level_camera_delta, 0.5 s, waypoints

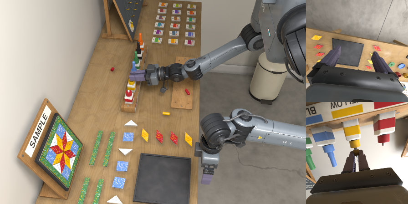R -91 998 1064, -97 20 11, -11 0 -99, 15. L 177 910 535, 0 100 0, -11 0 -99, 94. Base. Camera 1119, 0 74 67, 100 0 0

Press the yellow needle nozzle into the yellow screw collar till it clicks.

R501510500499500498485 L500500500 B500500500
